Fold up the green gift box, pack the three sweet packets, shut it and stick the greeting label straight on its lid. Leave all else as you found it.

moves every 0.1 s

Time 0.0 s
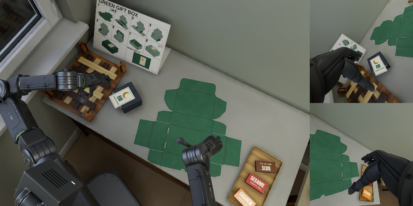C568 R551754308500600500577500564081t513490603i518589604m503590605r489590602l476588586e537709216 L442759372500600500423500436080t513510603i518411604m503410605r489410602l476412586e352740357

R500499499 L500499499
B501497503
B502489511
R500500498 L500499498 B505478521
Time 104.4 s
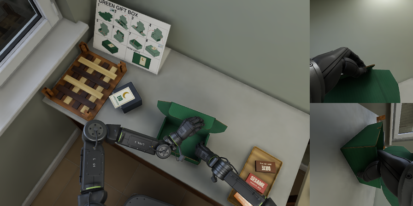C568 R561824320525582551408503540004t509531604i517547604m503548604r490548602l477547592e620774236 L553773336583539540480588456000t514467604i516457604m501452607r488451605l475452594e441757321

L524541553499493502500t504469483r502511495l502509497e531521500
L519541541497493502500
L514537529496495502500
L510532520496496502500
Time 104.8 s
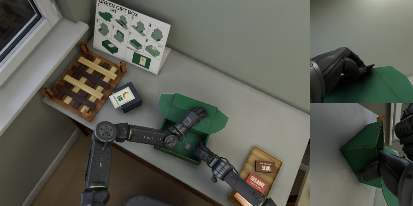C568 R561824320525582551408503540004t509531604i517547604m503548604r490548602l477547592e621775235 L560785353579540546481588457000t512467604i516457604m501451607r488450605l474452594e450763321

L507525512497497502500
Rt505529485i500489496m501492497 L504517505
L500501493497499500500
L493480477497502499500e488487502
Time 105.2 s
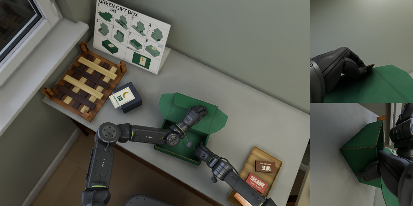C568 R561824320525582552408503540004t509531604i518547604m503547604r490548602l477547592e621775235 L561789356578541547481588456000t512467604i516457604m501452607r488451604l474452594e452766320

L486465462496504497500e478478503
L480460449496505497500e473476502
L477466441495506497500t502483493i500507497m502507497r501505498l502504499e472483500
L475476438495506497500t499500500i500499500m500500501r500501500l499500500e473488499
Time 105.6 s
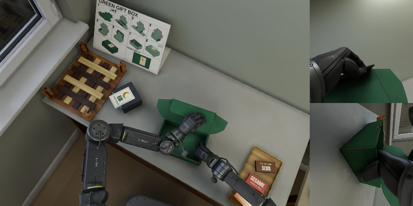C568 R561824320525582552408503540004t509531604i518546604m504547605r490548602l477547592e621774235 L554775340582539542481587455001t512468604i516457604m502452607r488450605l475451594e444759321

L475487437494506497500t500501500m500499500r500499500l499499500e478497498
L475498438494505498500t500501500i500498500m499498500r500499500l499498500e482503498
L479503449i500498500m500497499r500498499l500498500e488508498
L486504467t501500499i500497500m500497499r500498499l501500499e493506499
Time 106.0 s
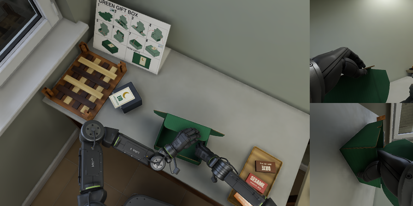C568 R561824320525582552408503540004t509531604i518547604m504547605r490548602l477547592e621774235 L548774323584540537480586453006t512471605i516455604m501449607r487447605l475448594e438758320

L495501489498502499500t501507499i500491501m501492499r500493498l501491498
L502495508499503498500t501514499i501485501m501490499r502492498l502485496
L503491515499503498500t501516500i501482501m501487499r502489498l502483497
L499490513496503500500t500510500i501488500m501491499r502492499l501490498
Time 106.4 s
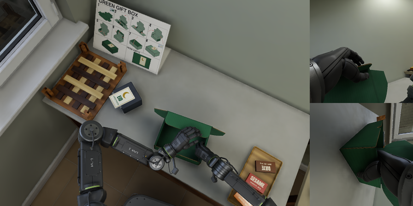C568 R561824320525582552408503540004t509531604i518547604m504547605r490548602l477547592e621775235 L547773322586539534481585452030t513483604i517440605m502439606r489438602l477434591e436759320

L490490505492502502500i501494500l500497500
L481491497488501504500l500501501e479482496
L479493493488500505500
L484496494m500501500
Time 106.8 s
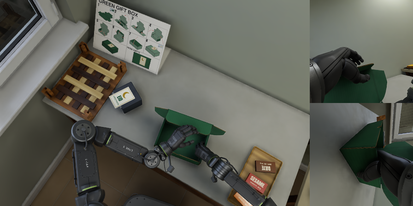C568 R561824320525582552408503540004t509531604i518547604m504547605r490548602l477547592e621774235 L542770322585546528477578442040t513487604i518435605m503434605r490433602l477431592e430754319

hold
Lr500501500
hold
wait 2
R500502500t504523490i499492497m500495498r500497499 L491498502499502503500t500503500i500497500m500497500r500497500l500498500
